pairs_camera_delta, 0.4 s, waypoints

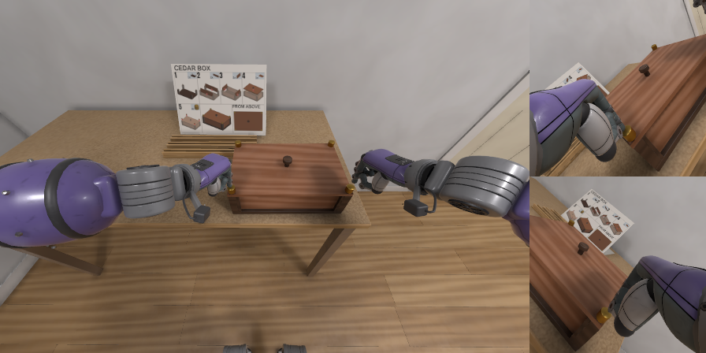R 243 10 466, -10 43 90, -33 -87 38, 0, tips 26 43 80, 17 49 125, 6 43 74, -10 40 66. L -99 21 475, 12 43 89, -40 84 -35, 0, tips 21 -44 80, 17 -48 125, 6 -44 75, -10 -40 67. Base. Head 0 49. Camera 521, 0 -66 -75

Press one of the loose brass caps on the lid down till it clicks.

R: rotation rx=-0.1 ry=+0.1 rz=+0.1 thumb thumb_x=-4 thumb_y=+1 thumb_z=+0 index index_x=-1 index_y=-1 index_z=-1 middle middle_x=+0 middle_y=+0 middle_z=+1 ring ring_x=+0 ring_y=+0 ring_z=+0 | L: position x=+0 y=+1 z=+1 thumb thumb_x=+1 thumb_y=+0 thumb_z=+0 index index_x=+0 index_y=+0 index_z=+0 middle middle_x=+0 middle_y=+0 middle_z=+0 ring ring_x=+0 ring_y=+0 ring_z=+0 | head pan=+0.1 tilt=+0.0
